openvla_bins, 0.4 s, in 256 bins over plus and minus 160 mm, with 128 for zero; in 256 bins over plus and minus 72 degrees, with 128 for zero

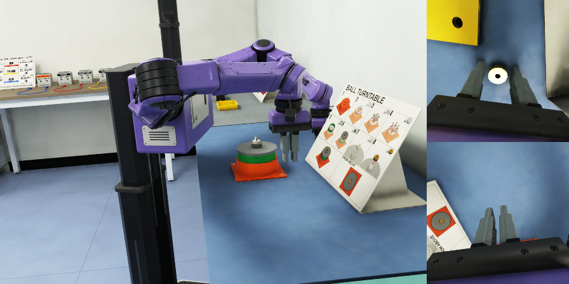R 198 38 1092, 7 95 29, -100 9 -4, 12. L 396 24 1561, 7 95 30, -32 30 -90, 44. Base. Camera 1385, -7 -95 -30

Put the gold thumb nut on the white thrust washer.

128 128 128 128 128 128 33 128 127 128 128 128 128 67 128 128 128
